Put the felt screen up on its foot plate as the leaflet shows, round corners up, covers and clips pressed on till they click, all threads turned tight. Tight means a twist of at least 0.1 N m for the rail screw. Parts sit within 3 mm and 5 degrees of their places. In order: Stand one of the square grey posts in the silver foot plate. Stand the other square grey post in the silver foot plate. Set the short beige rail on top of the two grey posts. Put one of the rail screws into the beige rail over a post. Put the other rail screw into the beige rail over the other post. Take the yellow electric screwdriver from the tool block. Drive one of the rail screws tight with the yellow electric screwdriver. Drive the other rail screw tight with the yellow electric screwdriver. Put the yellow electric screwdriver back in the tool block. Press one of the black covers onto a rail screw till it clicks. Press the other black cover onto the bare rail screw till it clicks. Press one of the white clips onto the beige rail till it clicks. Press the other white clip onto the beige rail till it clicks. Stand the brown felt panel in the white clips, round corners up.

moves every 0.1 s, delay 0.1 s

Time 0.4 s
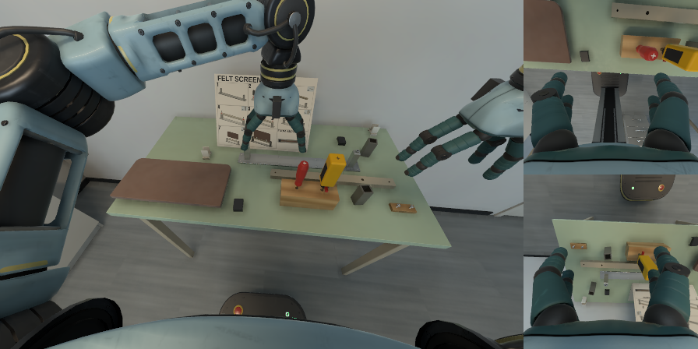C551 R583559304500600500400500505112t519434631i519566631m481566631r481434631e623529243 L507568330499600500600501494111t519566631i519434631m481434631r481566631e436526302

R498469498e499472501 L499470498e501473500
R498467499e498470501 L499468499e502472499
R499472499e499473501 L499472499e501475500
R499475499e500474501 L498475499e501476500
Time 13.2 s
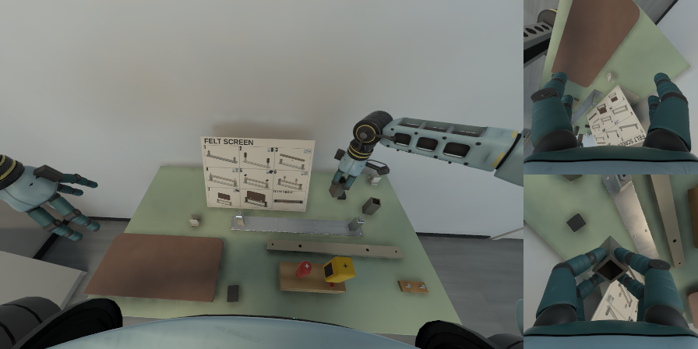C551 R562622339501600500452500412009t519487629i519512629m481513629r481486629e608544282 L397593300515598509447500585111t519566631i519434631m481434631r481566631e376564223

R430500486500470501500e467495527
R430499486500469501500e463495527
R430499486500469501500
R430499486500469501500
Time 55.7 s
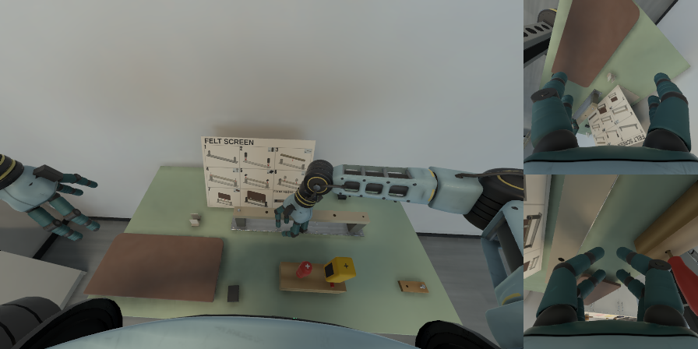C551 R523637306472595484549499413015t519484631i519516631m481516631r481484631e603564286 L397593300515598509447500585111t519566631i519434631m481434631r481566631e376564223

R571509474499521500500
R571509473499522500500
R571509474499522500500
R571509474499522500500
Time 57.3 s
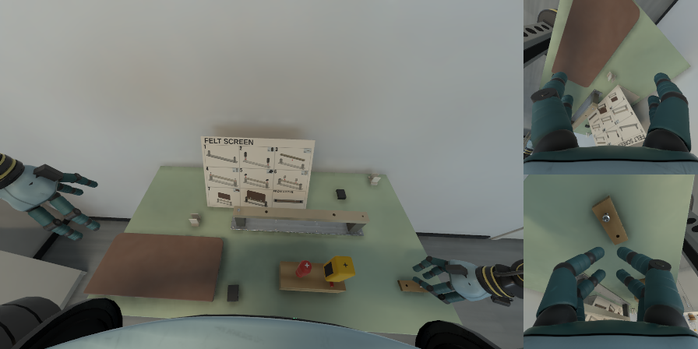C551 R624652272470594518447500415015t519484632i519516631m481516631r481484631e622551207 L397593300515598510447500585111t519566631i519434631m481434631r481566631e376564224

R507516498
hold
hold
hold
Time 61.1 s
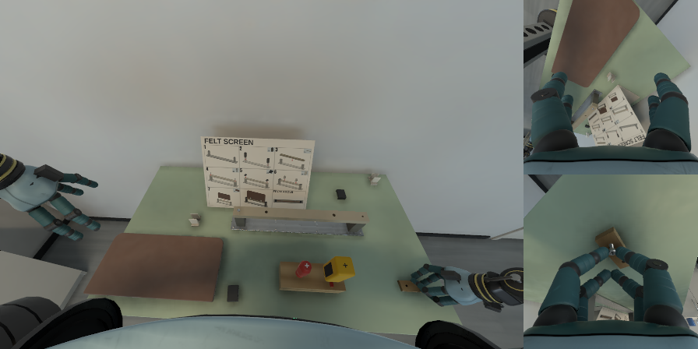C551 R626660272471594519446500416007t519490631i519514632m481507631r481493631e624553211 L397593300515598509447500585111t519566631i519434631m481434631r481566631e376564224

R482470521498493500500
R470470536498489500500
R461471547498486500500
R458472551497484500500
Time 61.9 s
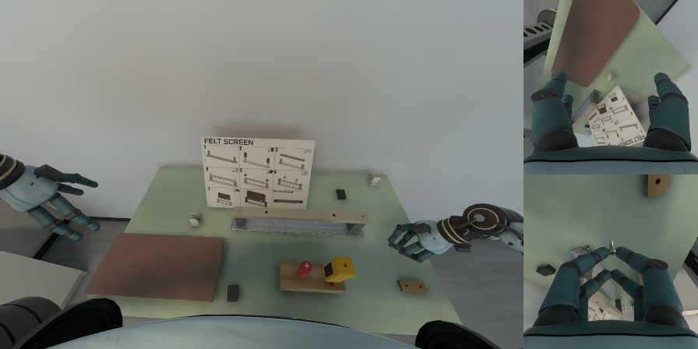C551 R605641297469595505470495405007t519490631i519514632m481507631r481493631e628554226 L397593300515598509447500585111t519566631i519434631m481434631r481566631e376564224

R457472550498484499500
R460477546499486500500
R471492533499490500500e492502543
R484507518500494500500
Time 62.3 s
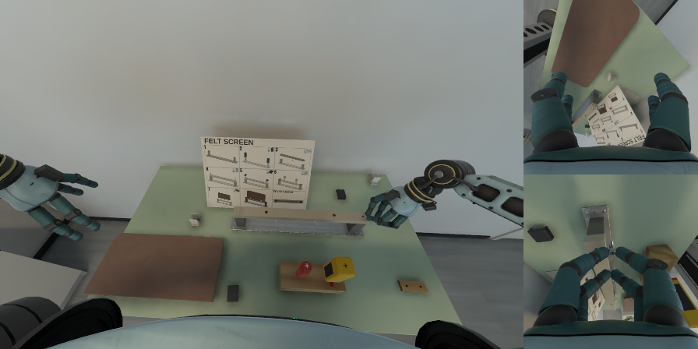C551 R588631317470595496491493401007t519490631i519514632m481507631r481493631e626557251 L397593300515598509447500585111t519566631i519434631m481434631r481566631e376564223

R494511506
hold
hold
hold
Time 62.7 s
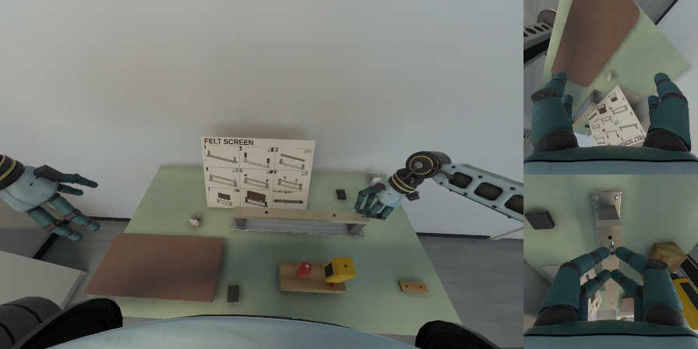C551 R585633320470595494495492400007t519490631i519514632m481507631r481493631e625557254 L397593300515598509447500585111t519566631i519434631m481434631r481566631e376564223

hold
hold
hold
hold
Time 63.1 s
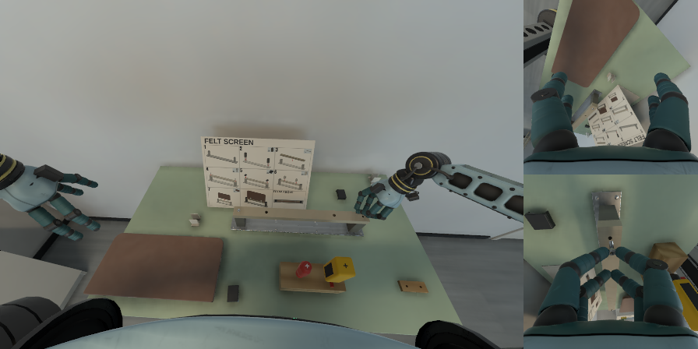C551 R585633320470595495494493400007t519490631i519514632m481507631r481493631e625557254 L397593300515598509447500585111t519566631i519434631m481434631r481566631e376564223

R501499499
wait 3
R500502499
R500505499501500501500
R500507499
R500507499
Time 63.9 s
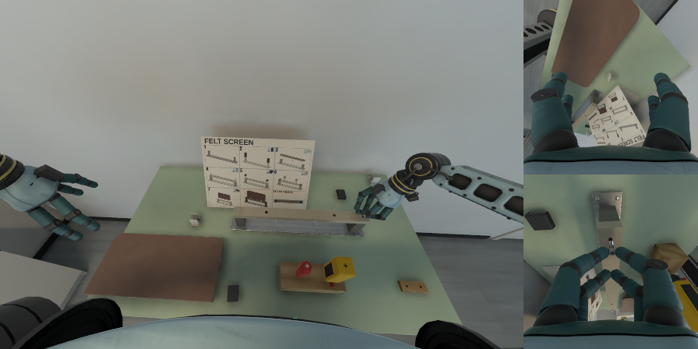C551 R586635320470595495495493400007t519490631i519514632m481507631r481493631e625558254 L397593300515598509447500585111t519566631i519434631m481434631r481566631e376564223

R500508498
R500508499
R500508499
R500506499
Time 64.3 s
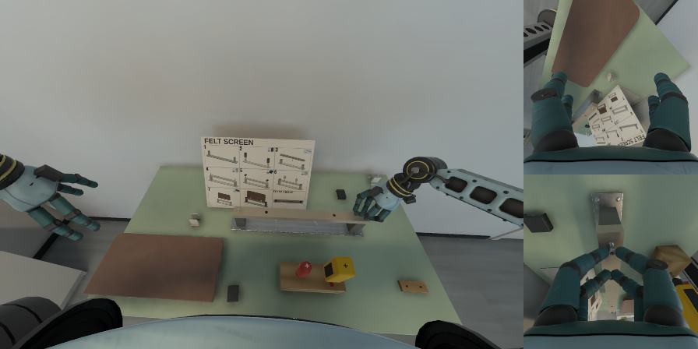C551 R585638320469595495495493400007t519490631i519514632m481507631r481493631e625558254 L397593300515598509447500585111t519566631i519434631m481434631r481566631e376564223

hold
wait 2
Rt500502499i500496498
Rt500501500i500499500m500499500r500501500
Rt500499500i500501500m500501500r500499500
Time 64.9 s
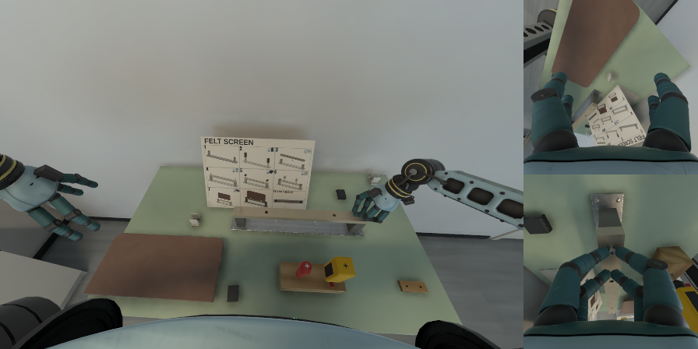C551 R585639320470595495495494400007t519490631i519514632m481507631r481493631e625559255 L397593300515598509447500585111t519566631i519434631m481434631r481566631e376564223

Rt500497500i500503500m500504500r500496500
Rt500494500i500505500m500506500r500494500
Rt500490499i500508499m500510500r500490500
Ri500504499
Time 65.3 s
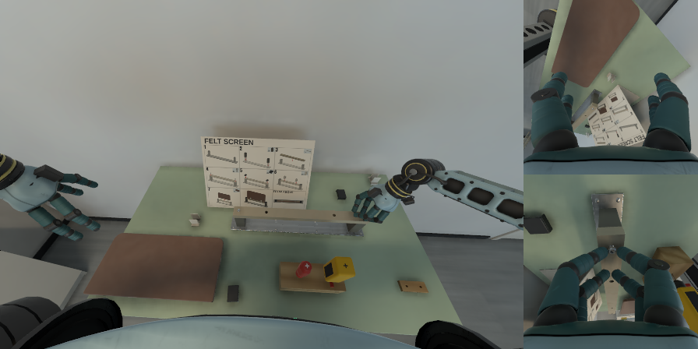C551 R585639320470595495495494400014t519487631i519517632m481511631r481489631e625559255 L397593300515598509447500585111t519566631i519434631m481434631r481566631e376564223

Rt500494500i500500499r500494500
Rt500499500i500498500m500503500
Rt500501500
hold
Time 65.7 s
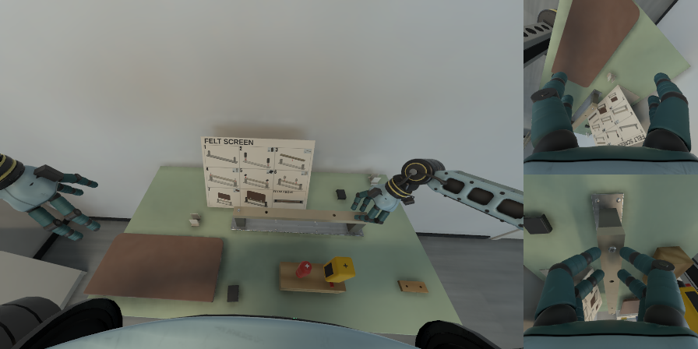C551 R585639320470595495495494400022t519480631i519519631m481518631r481482631e625559255 L397593300515598509447500585111t519566631i519434631m481434631r481566631e376564223

Rt500501500
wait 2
R497484497500496501500t500488500i500512500m500513500r500487500
R493470494500491502500t500481500i500519500m500520500r500480500
R484467487500480505500
R476473481499470508500
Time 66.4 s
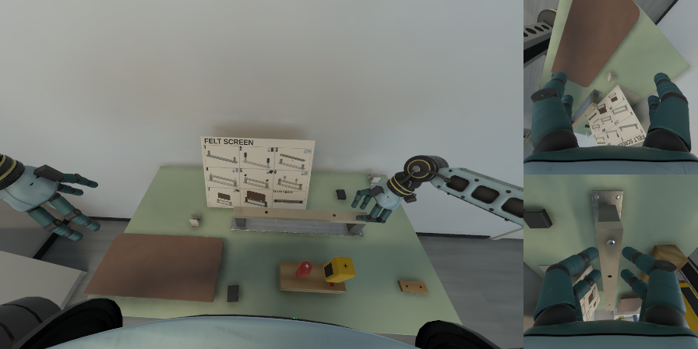C551 R584632319469595494502494400045t519468631i519530632m481530631r481470631e625557253 L397593300515598509447500585111t519566631i519434631m481434631r481566631e376564223

R471479478498463510500
R469481478498461510500
R469482478497460510500
R469482478495460510500e491499524
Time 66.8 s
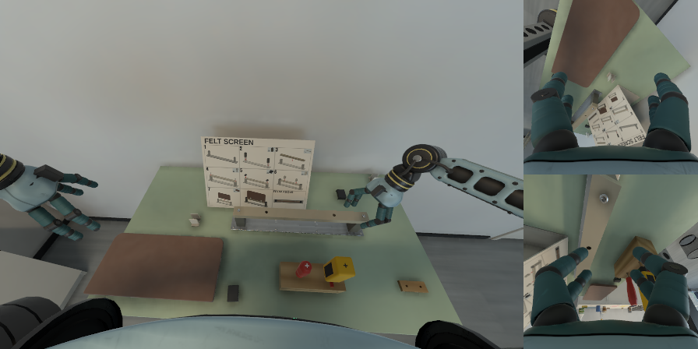C551 R575625312465591479539495408058t519462631i519537631m481538631r481462631e625557255 L397593300515598509447500585111t519566631i519434631m481434631r481566631e376564223

R469483478494460510500e488498529
R469483478493461509500
R469483478492461508500
R468482478491461507500
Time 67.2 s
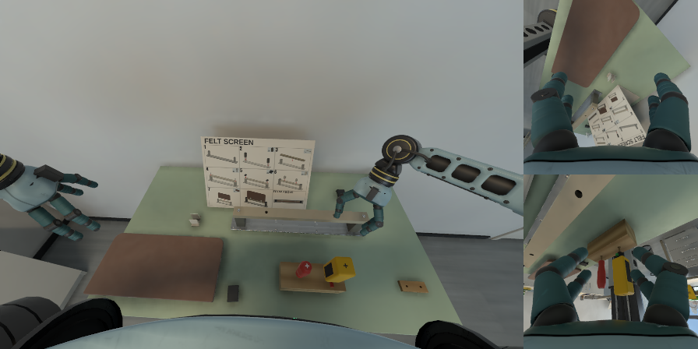C551 R562618303472585455583497444059t519462631i519537631m481538631r481462631e620557267 L397593300515598509447500585111t519566631i519434631m481434631r481566631e376564223

R468484476490462506500
R469488475491464504500
R478499475493474503500
R488508478496486502500
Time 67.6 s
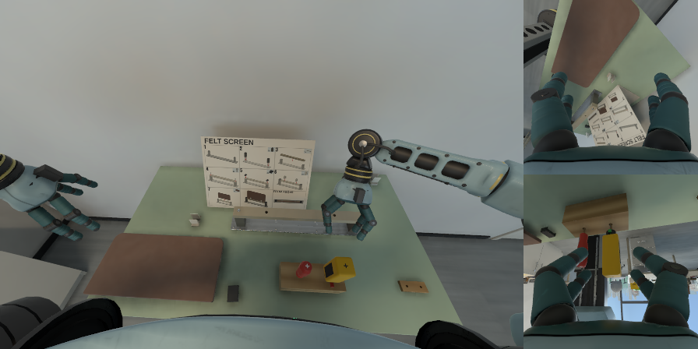C551 R552613294493577437599499488059t519462631i519537631m481538631r481462631e611558279 L397593300515598509447500585111t519566631i519434631m481434631r481566631e376564223

R496509485498495501500
hold
hold
hold
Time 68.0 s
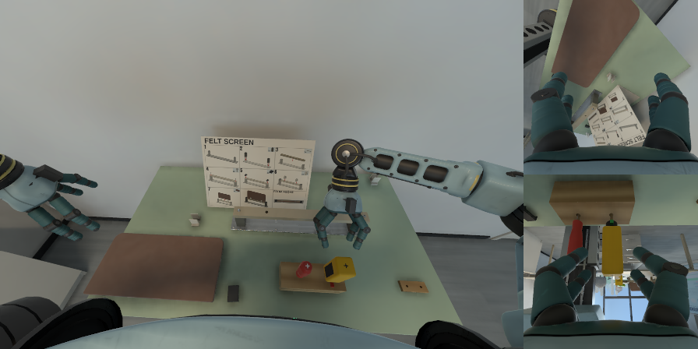C551 R550615289497576434600500496059t519462631i519537631m481538631r481462631e611559280 L397593300515598509447500585111t519566631i519434631m481434631r481566631e376564223

hold
R501508490501501501500
R502516482501502501500
R503521477501503501500
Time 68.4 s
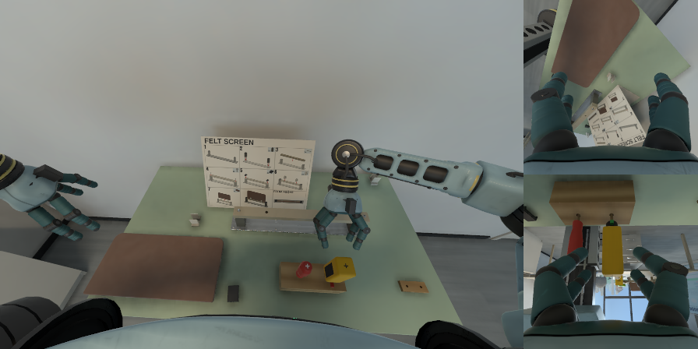C551 R550617288497576435600500495059t519462631i519538631m481538631r481462631e612560278 L397593300515598509447500585111t519566631i519434631m481434631r481566631e376564223

R503522477
R501523477e506506491
R499523478e504505494
R499522480
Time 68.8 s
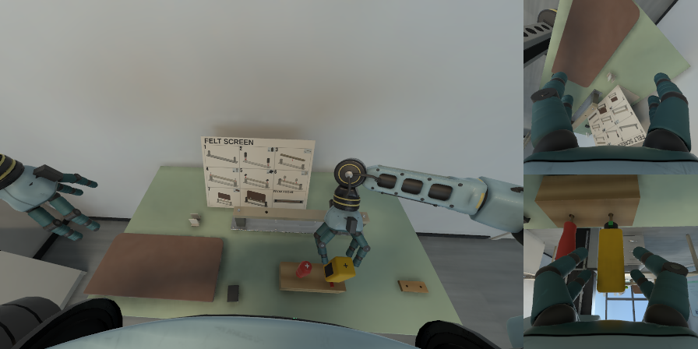C551 R550625280495576435600501493059t519462631i519538631m481538631r481462631e614563274 L397593300515598509447500585111t519566631i519434631m481434631r481566631e376564223

R499519483
R500512489
hold
hold
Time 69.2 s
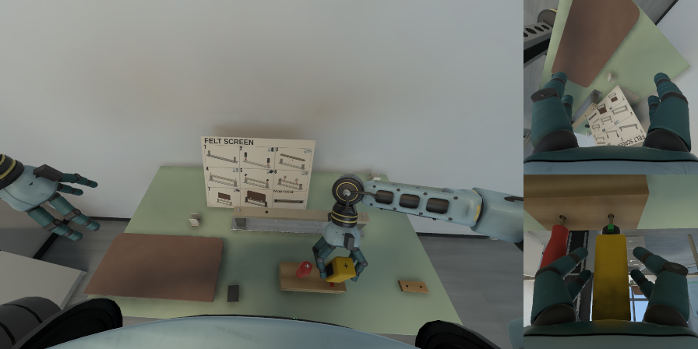C551 R550631275495576435600501493059t519462631i519537631m481538631r481462631e615564273 L397593300515598509447500585111t519566631i519434631m481434631r481566631e376564223

hold
Rt500505500i500495500m500495500r500505500
hold
Rt500505500i500495500m500495500r500505500
Rt500505500i500495500m500495500r500505500
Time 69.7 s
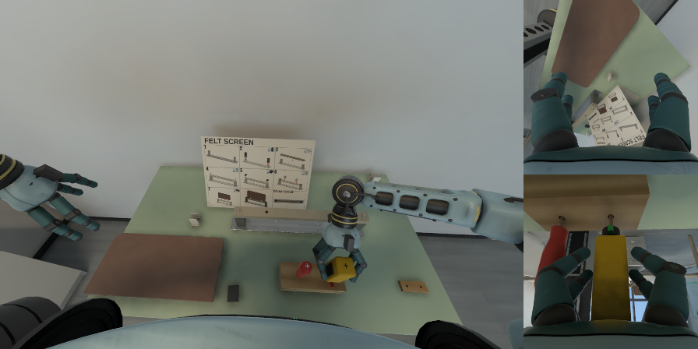C551 R550631274495576435600501493051t519467631i519534631m481534631r481466631e615564273 L397593300515598509447500585111t519566631i519434631m481434631r481566631e376564223

Rt500505500i500495500m500495500r500505500
Rt500505500i500495500m500495500r500505500
Rt500505500i500495500m500495500r500505500
Rt500505500i500495500m500495500r500505500
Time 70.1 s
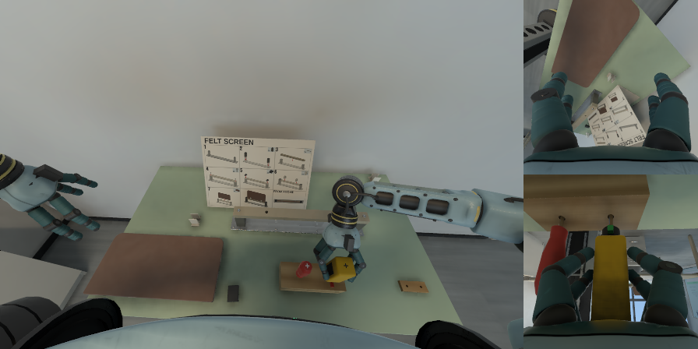C551 R550631275495576435600501493040t519472631i519529631m481529631r481471631e615564273 L397593300515598509447500585111t519566631i519434631m481434631r481566631e376564223

Rt500499500i500495500m500495500r500505500
Rt500499500i500500499m500501500r500505500
Rt500509498i500486497m500486497r500513497
Rt500520494i500473490m500473491r500527490
Rt500526490i500462482m500462482r500537482
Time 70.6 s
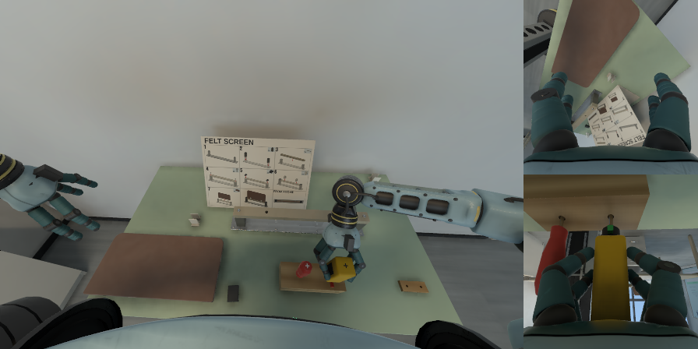C551 R550631275495576435600501493037t519473631i519527631m481528631r481474631e615564273 L397593300515598509447500585111t519566631i519434631m481434631r481566631e376564223

Rm500463483
hold
Rt500523491
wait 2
R500484499
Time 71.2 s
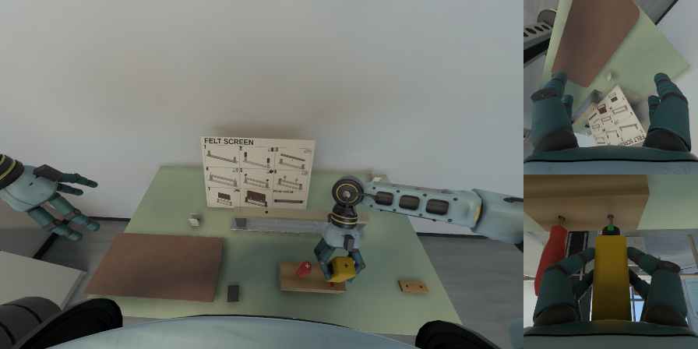C551 R550632274495576435600501493035t519475630i519526631m481527631r481475631e615565273 L397593300515598509447500585111t519566631i519434631m481434631r481566631e376564223

R500469499
R501458499
R502456500500501500500
R508457506499506500500
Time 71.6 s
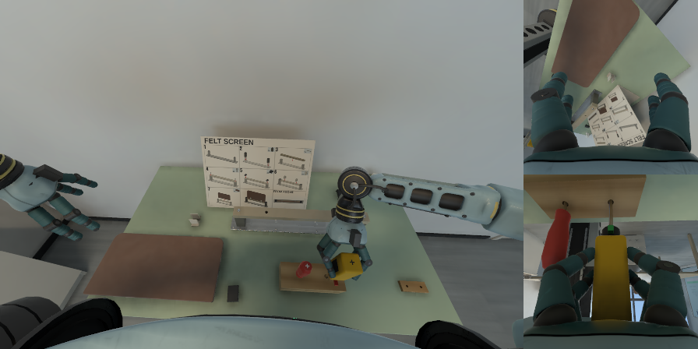C551 R550621274494576436600501492035t519475630i519526631m481527631r481475631e616561272 L397593300515598509447500585111t519566631i519434631m481434631r481566631e376564223

R515461514499513500500
R527469526499524500500
R537478535499532500500
R543483540499537500500
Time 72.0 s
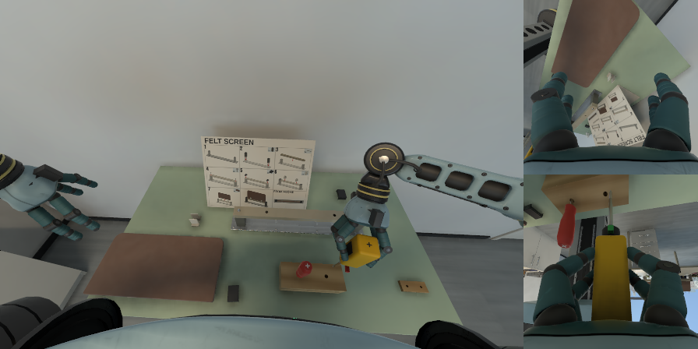C551 R558607283478576439594501467035t519475630i519526631m481527631r481475631e623556262 L397593300515598509447500585111t519566631i519434631m481434631r481566631e376564223

R544484541500538500500
R543484541500539500500
R542484541500539500500
R541485541499539500500
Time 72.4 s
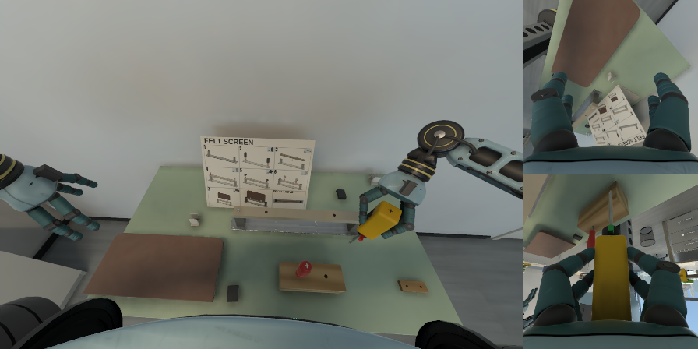C551 R572601299451575456568501426035t519475630i519526631m481527631r481475631e626554251 L397593300515598509447500585111t519566631i519434631m481434631r481566631e376564223

R541485541500539499500
R541486540500538499500
R539489538500536500500
R528500528500526500500
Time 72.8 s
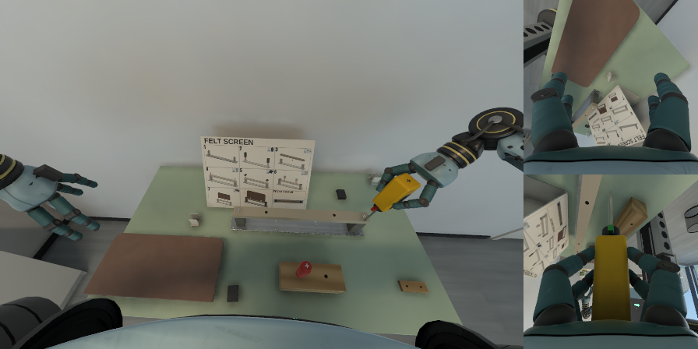C551 R585597313437575479531500405035t519475630i519526631m481527631r481475631e627554248 L396593300515598509447500585111t519566631i519434631m481434631r481566631e376564223

R516512516500515499500
R506513506500507499500
hold
hold
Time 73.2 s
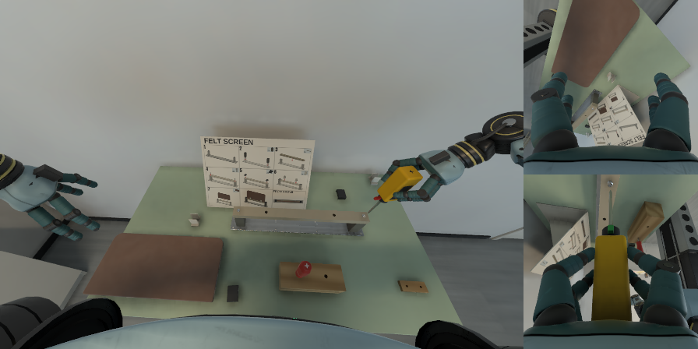C551 R591600319434575491513500401035t519475630i519526631m481527631r481475631e627554247 L396593300515598509447500585111t519566631i519434631m481434631r481566631e376564223

hold
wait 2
R499499499
hold
hold
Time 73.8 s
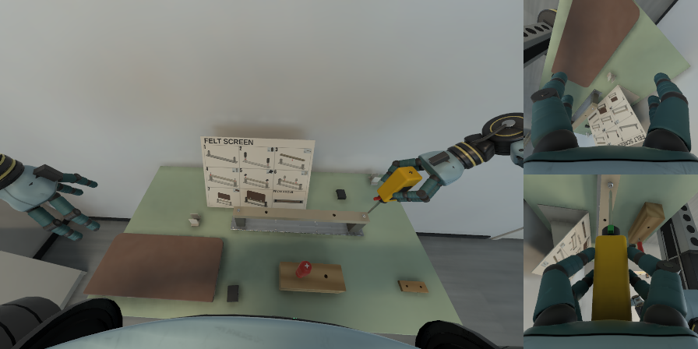C551 R591600319435575492512500401035t519475630i519526631m481527631r481475631e627554247 L396593300515598509447500585111t519566631i519434631m481434631r481566631e376564223

hold
R500502499501500501500
R499506499
R499507499
